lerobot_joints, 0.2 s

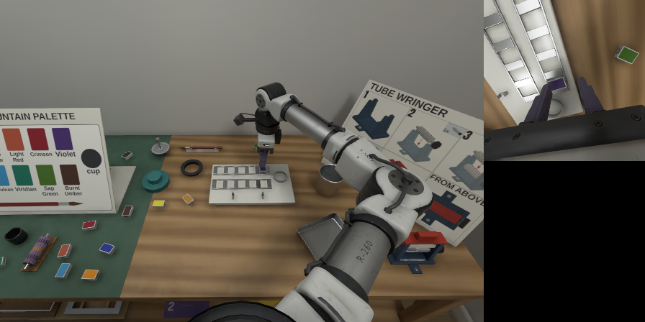R joints 51 87 -87 86 88 -91 129, 811 -67 60, 1 4 -100, 100 -6 1, 43. Torso joints 659. Base. Head 0 45. Camera 251 0 604, 71 0 -71, 0 -100 0
{"j1.pos": 50.7, "j2.pos": 86.7, "j3.pos": -87.5, "j4.pos": 86.3, "j5.pos": 87.8, "j6.pos": -90.6, "j7.pos": 129.2, "grip.pos": 39, "t1.pos": 659.3, "forward.pos": 0.0, "left.pos": 0.0, "turn_left.pos": 0.0, "pan.pos": 0.0, "tilt.pos": 44.9}

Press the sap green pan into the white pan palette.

{"j1.pos": 47.7, "j2.pos": 85.3, "j3.pos": -84.0, "j4.pos": 77.0, "j5.pos": 90.3, "j6.pos": -87.4, "j7.pos": 136.1, "grip.pos": 42, "t1.pos": 658.0, "forward.pos": -0.1, "left.pos": -0.1, "turn_left.pos": 0.0, "pan.pos": 0.0, "tilt.pos": 44.9}
